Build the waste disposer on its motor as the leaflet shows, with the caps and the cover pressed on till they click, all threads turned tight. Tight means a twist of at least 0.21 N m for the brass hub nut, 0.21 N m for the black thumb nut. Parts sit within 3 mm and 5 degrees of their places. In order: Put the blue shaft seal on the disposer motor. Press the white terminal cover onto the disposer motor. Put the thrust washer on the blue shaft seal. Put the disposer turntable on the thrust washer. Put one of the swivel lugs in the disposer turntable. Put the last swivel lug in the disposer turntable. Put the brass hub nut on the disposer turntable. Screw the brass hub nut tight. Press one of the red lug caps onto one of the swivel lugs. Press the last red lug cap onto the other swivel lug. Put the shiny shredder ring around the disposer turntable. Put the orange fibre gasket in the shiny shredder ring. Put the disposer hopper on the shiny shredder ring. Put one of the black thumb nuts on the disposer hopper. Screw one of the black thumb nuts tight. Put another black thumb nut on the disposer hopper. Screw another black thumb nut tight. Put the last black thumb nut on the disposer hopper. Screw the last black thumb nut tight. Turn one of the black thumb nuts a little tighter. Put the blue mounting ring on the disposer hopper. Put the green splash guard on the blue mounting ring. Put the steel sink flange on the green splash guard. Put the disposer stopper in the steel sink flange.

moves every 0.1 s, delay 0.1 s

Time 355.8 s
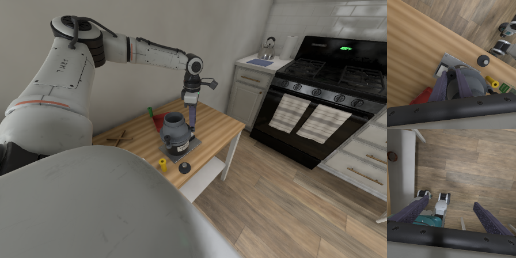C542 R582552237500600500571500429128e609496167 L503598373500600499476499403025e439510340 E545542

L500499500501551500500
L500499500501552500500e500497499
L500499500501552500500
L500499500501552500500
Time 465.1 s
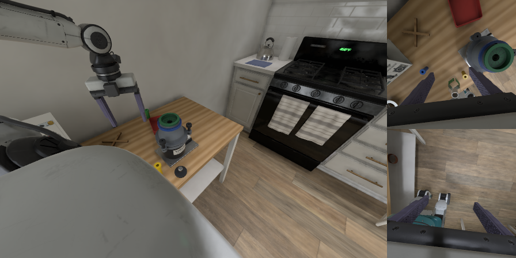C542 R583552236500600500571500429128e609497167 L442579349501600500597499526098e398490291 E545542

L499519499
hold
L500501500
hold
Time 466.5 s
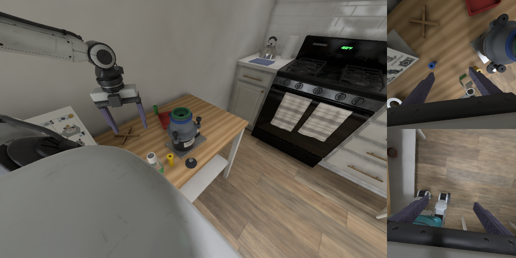C542 R582552236500600500571500429128e608497167 L441585348500600500597500526098e397492293 E545542

B440500501
B436500501
B433500501
B431500501
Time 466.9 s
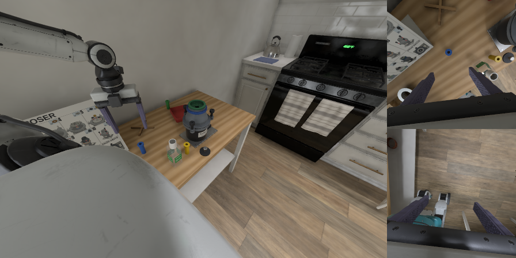C542 R582552236500600500571500429128e609497167 L441585348500600500597500526098e397492293 E545542

B431500501
B432500501
B433500501
B435500501
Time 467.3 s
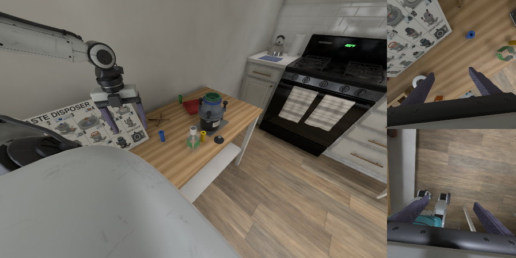C542 R583552236500600500571500429128e609497167 L441585348500600500597500526098e398492293 E545542

B438500501
B442500501
B447500501
B453500501
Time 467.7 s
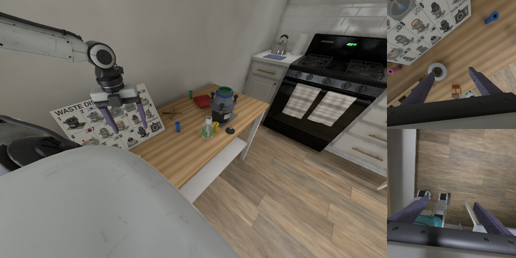C542 R583552236500600500571500429128e609497167 L441585348500600500597500526098e398492293 E545542

B459500501
B466500501
B474500500
B482500500
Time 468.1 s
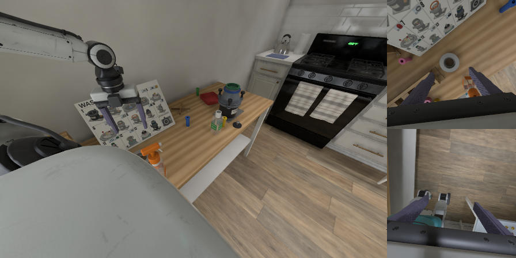C542 R583552236500600500571500429128e609497167 L441585348500600500597500526098e398492293 E545542

B490500500
hold
hold
L502507502500500500523
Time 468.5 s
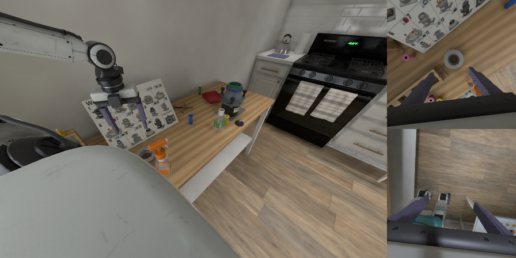C542 R583552236500600500571500429128e609497167 L441585348500600500597500526098e398492293 E545542

L503516502500501500500
L505528503
L507537504500501500500
L505543504
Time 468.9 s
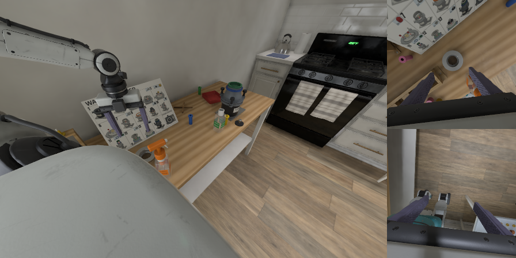C542 R583552236500600500571500429128e609497167 L443592349500600500597500525098e398494297 E545542

L502545502
L501544501
L501540500
L500530500
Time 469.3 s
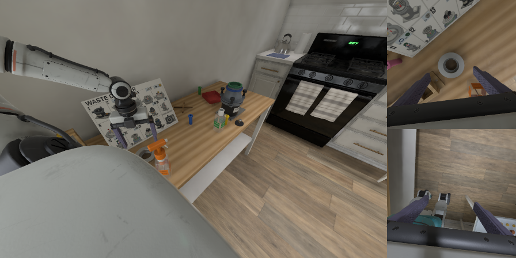C542 R582552236500600500571500429128e609497167 L444612350500600500597500525121e400501308 E545542

L500520500
L500509500
hold
hold
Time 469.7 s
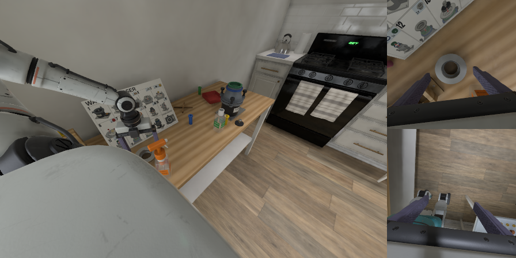C542 R583552236500600500571500429128e609497167 L444622350500600500597500525121e400506313 E545542

hold
L500500500
hold
L499500499
hold
L500500500
